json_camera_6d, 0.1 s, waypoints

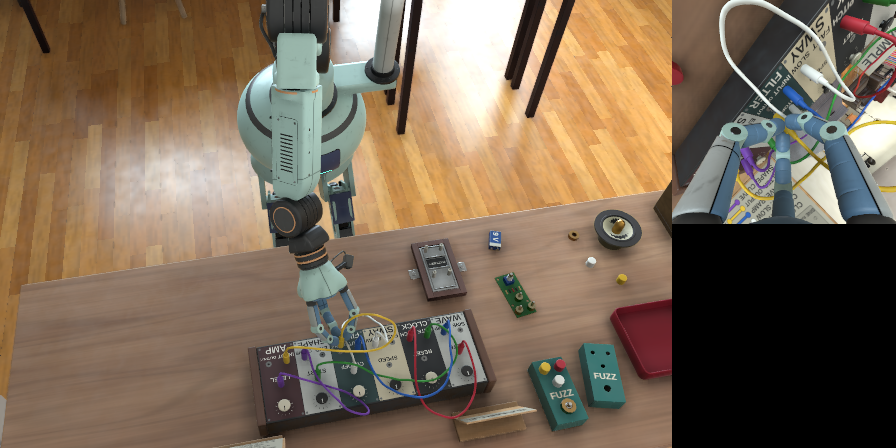R 5 212 1203, 31 93 22, 34 11 -94, 5, tips 0 -7 144, 11 3 146, -11 5 145. Base. Camera 1199, 1 -60 -80
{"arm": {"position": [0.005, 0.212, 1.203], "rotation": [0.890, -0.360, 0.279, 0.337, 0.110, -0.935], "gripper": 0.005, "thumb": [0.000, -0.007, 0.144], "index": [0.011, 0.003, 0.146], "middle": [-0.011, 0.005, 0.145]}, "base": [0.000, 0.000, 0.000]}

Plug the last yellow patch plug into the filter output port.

{"arm": {"position": [0.005, 0.217, 1.205], "rotation": [0.890, -0.360, 0.278, 0.337, 0.110, -0.935], "gripper": 0.000, "thumb": [0.000, -0.003, 0.143], "index": [0.000, 0.001, 0.140], "middle": [-0.001, 0.001, 0.140]}, "base": [0.000, 0.000, -0.001]}
